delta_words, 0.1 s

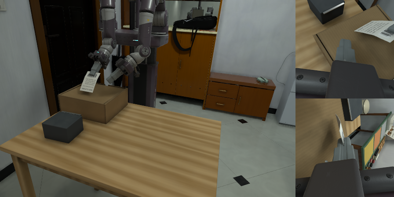R -274 312 995, -28 59 -75, -20 -80 -56, 0. L -176 320 930, -71 58 -39, -48 0 88, 0. Base. Camera 510, 2 41 91, 100 -4 0

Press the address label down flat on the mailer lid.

R right 1 down 3 tipaway 0 close 1 L right 0 open 1 B500500500
